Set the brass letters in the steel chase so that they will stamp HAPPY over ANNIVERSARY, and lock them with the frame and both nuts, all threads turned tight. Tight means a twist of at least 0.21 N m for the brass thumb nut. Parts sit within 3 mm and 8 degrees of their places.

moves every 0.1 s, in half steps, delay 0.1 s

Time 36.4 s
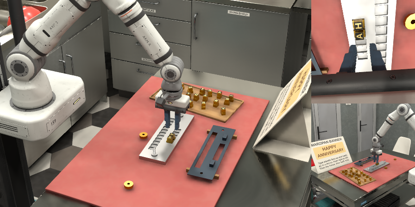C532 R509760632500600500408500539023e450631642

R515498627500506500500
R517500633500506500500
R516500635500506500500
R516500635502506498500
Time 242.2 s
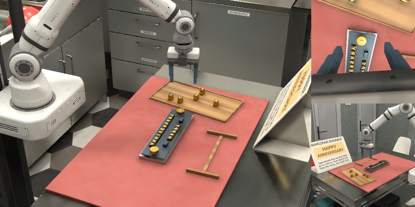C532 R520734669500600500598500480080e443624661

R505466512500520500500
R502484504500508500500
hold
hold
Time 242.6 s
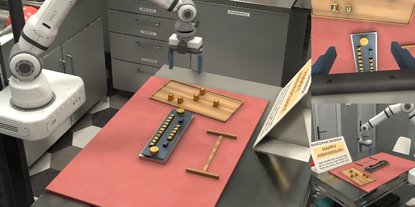C532 R522726673500600500592500462100e441622663

hold
hold
hold
hold
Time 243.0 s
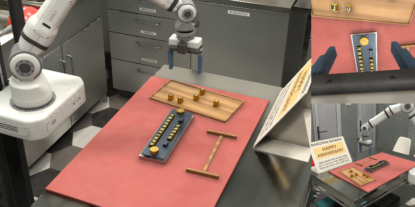C532 R522726673500600500592500462100e441622663

R500498500
hold
hold
hold
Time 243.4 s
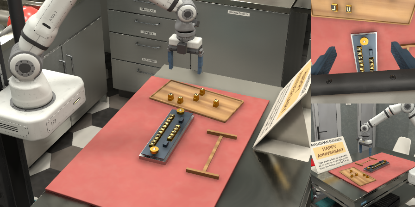C532 R522726673500600500592500462100e441622663

done
